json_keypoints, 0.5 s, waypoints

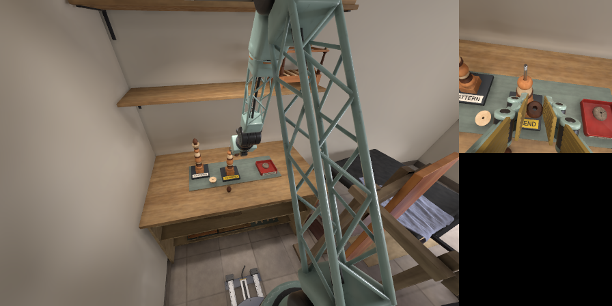R 823 -29 302, 64 -3 -77, -4 -100 0, 28. Base. Camera 63 191 934, 76 -17 -63, -22 -98 0
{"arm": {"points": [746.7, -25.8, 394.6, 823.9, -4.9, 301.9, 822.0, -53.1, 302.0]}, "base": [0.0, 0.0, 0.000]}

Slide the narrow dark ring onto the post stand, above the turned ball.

{"arm": {"points": [810.0, -7.1, 447.0, 887.0, 13.7, 354.8, 886.5, -29.1, 354.7]}, "base": [0.3, 0.0, 0.000]}
